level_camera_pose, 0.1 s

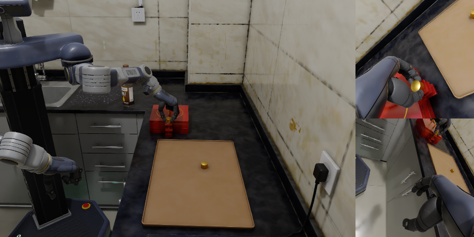R -350 593 707, 0 100 0, 54 0 84, 63, tips 15 8 124, 24 85 125, 7 85 125, -10 40 66, -21 39 60. L -39 596 1188, 0 100 0, -100 0 -2, 17, tips 16 -29 124, 24 -61 125, 6 -62 125, -10 -41 58, -22 -41 52. Base. Camera 684, 0 45 89, 100 0 0
R413648427500600500554500584063t500500500i500500500m500500500r500500500l500500500 L490649547500600500400500498017t500500500i500500500m500500500r500500500l500500500 B500500500

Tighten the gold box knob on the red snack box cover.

Ri500499500 L490649547499600500408500540002t499485495i498508497m500510496r500499499l500500499
